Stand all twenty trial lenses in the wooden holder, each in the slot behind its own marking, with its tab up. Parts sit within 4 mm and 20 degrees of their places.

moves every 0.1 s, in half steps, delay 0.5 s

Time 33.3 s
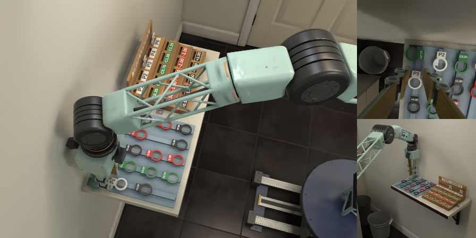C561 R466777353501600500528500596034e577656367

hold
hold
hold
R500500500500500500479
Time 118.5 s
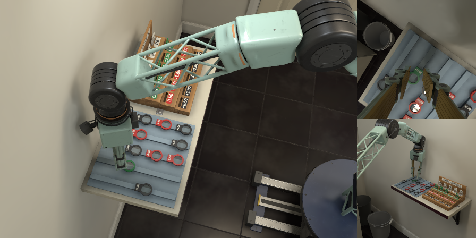C561 R473774367501600491482509598034e580645379

R498504501506520499500
R502502499503510501500
R502500499
R500500500500500500500
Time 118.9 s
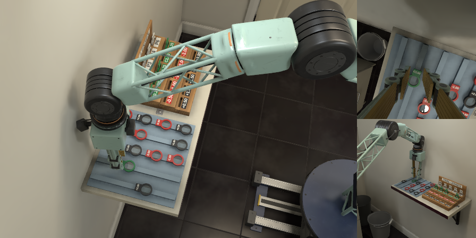C561 R471776368503600496509504600034e579648378

hold
hold
R500510500500502500500
R499522503500504500500
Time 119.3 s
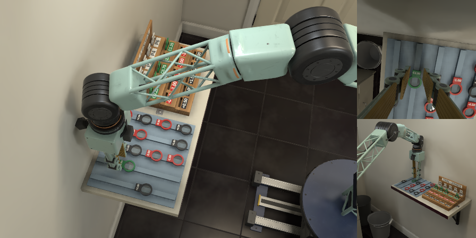C561 R471777368504600499525500597034e578650376

R499528503
R501522502501502502500
R500512500501502502500
R500506500
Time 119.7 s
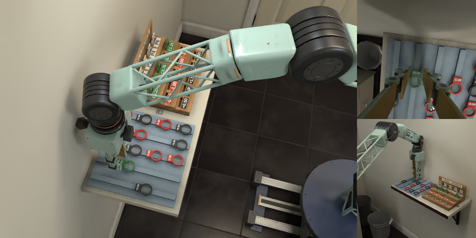C561 R471776368504600499525500597034e578650376

hold
hold
R500500500500502500479
hold
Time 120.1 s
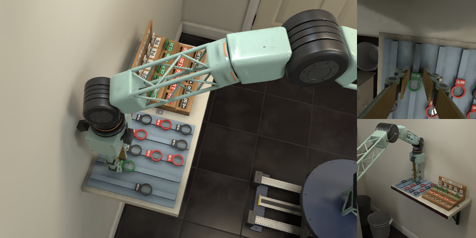C561 R471782368504600499527500596034e577652376

R499500498
hold
hold
hold
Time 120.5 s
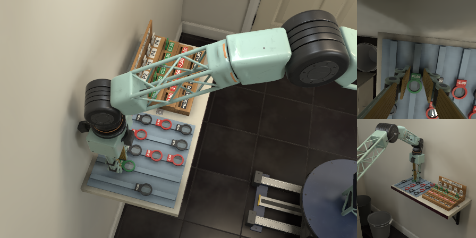C561 R471783368503600499528500596034e577652376

hold
hold
R506480510499498510500
R514462520500496521500
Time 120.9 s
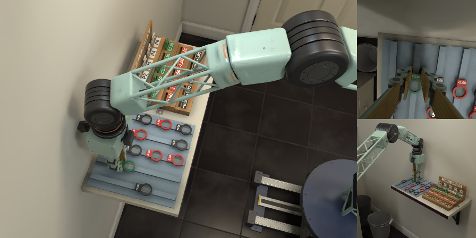C561 R471782368504600499529500596023e577653376

R527450538502496527500
R532458544502496527500
R538462554503496526500
R543460565504496527500
R548462574504498530500
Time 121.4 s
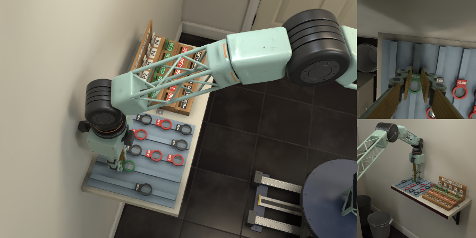C561 R471782368501600499528501596022e579649376

R550464582505498532500
R552468585506498534500
R551472588508500534500
R551476588508500534500
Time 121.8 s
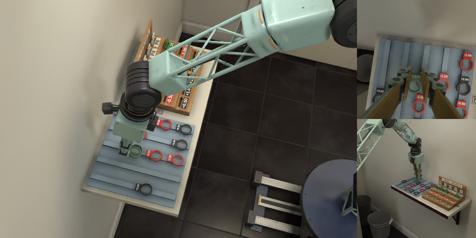C561 R478772378480598500524505597022e592623381

R548480586507500533500
R545480601508502534500
R543484598508504534500
R541488594511504535500
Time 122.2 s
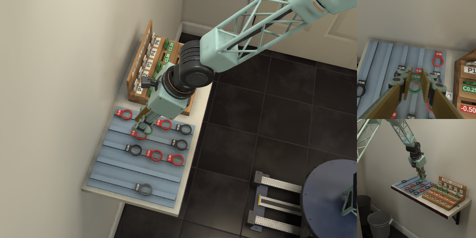C561 R489765395455589502520508598022e607603391

R539492598511506535500
R536494597512508537500
R532498599512508537500
R526504601512510537500
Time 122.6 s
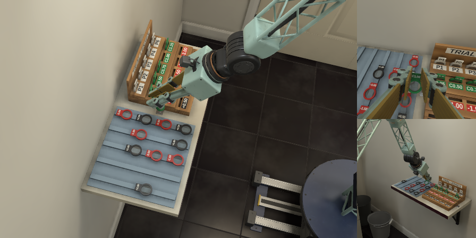C561 R500760415433574506518508598022e616595402

R517510604513510539500
R505518599516510539500
R489528585515508538500
R478534566514506536500
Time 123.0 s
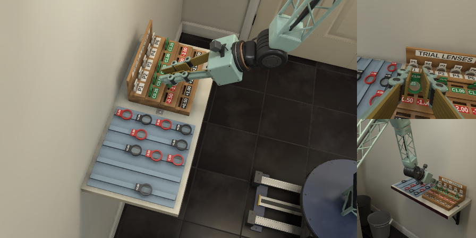C561 R509757435416553512518506598022e614599416

R473534546512506532500
R471532526511504526500
R479522512507502517500
hold
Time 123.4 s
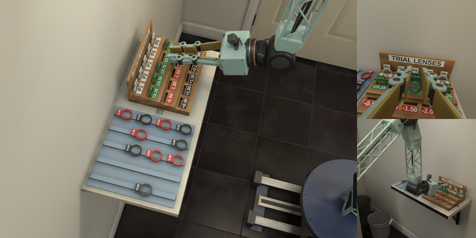C561 R514758456407529521523503597022e605616434

hold
hold
hold
hold
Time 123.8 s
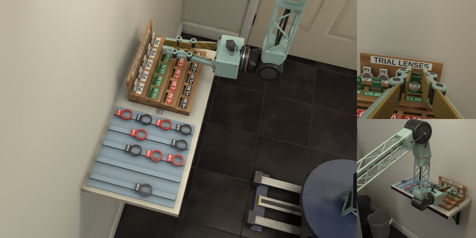C561 R509764466403507524524501597022e594640444

R500508500
R500514500
R498518501499500498500
R498520501499500494500
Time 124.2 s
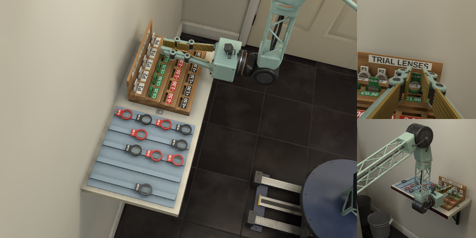C561 R508765467403503525525500597022e592644445

R500520500497500490500
R500518500497500490500
R502512499498500492500
R502508499
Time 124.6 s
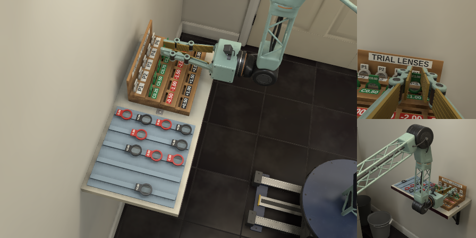C561 R508767467403504525525500597022e592646445

hold
R502502499
hold
hold
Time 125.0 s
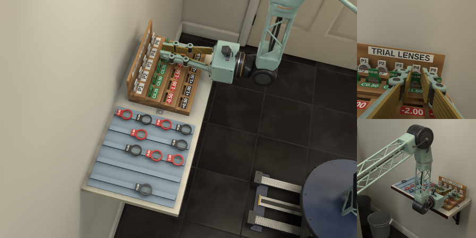C561 R508771467403508525525500597022e591646445

R502502499501500497511
hold
hold
hold
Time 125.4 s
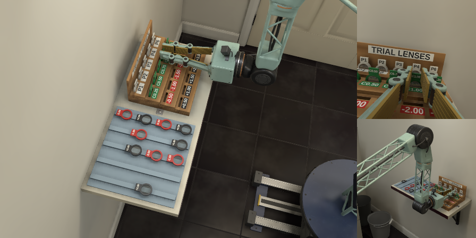C561 R507772467404509525525500597022e592646445

hold
hold
R506496499497500495500
R518486494495502487500
R524474486493502476500
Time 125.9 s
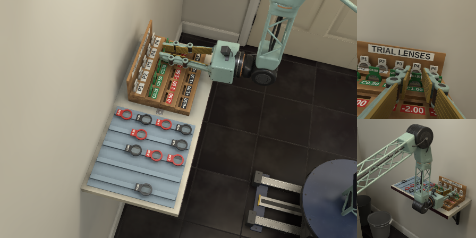C561 R508772467404510525525500597034e592645445

R524466477492500470500
R520464470490500467500
R512468456490498462500
R502474443489498460500
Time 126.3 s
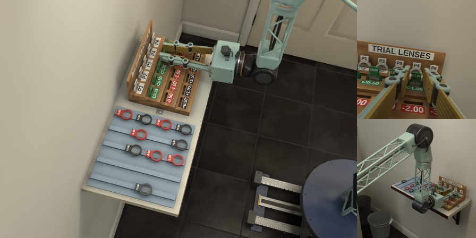C561 R508772467404512525525500597034e592644445

R494482439487498459500
R491490436489496458500
R489494437489496458500
R488498435487498459500
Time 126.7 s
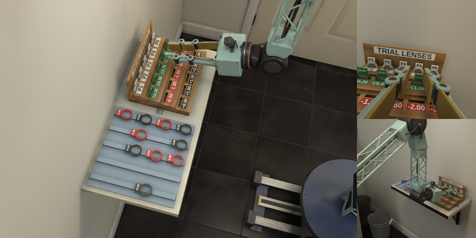C561 R513765462408530524526501597034e602622437

R486502436489498460500
R485504439490498459500
R485510439490498459500
R485512439490500462500
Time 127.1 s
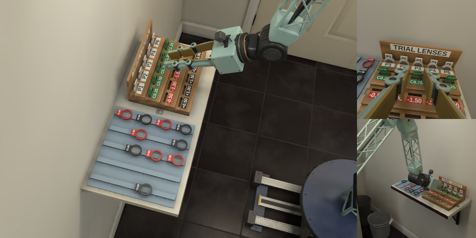C561 R512762450419556519524501597034e614602423

R485516439490500462500
R484518440491500461500
R481522435491498461500
R482526441490500462500
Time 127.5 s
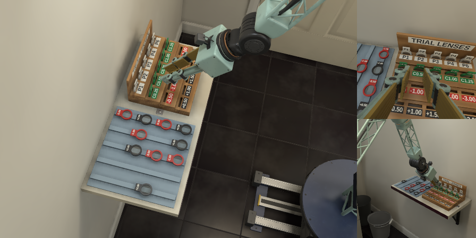C561 R509762436439578513523502597034e619594411

R482532446491500464500
R481534448491500464500
R482536457491502464500
R486538471492502466500
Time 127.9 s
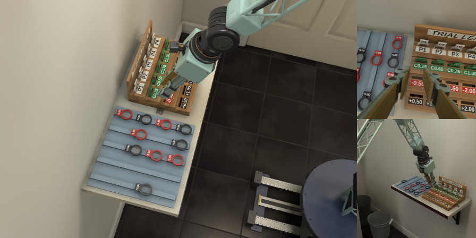C561 R506764423463593507524502597034e614597404

R488534484493502472500
R493526492494502482500
R497514499496502493500
hold
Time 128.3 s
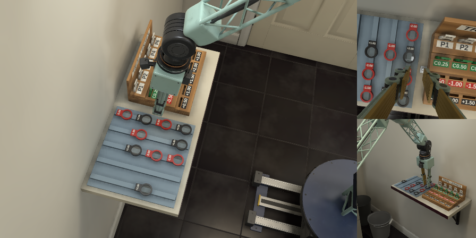C561 R502770410491600501524501597034e601612399

R501504502
hold
hold
R500512500500498500500
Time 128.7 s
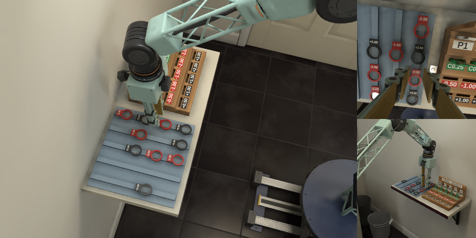C561 R499776405513599497526499597034e588630399

R500522500
R499528498
R502522499500498500500
R500514500
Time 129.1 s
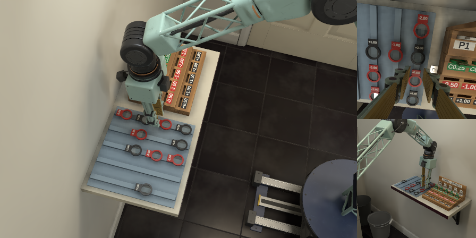C561 R499777406513599496527500596034e588631399

R500508500
hold
R500500500501500502479
hold
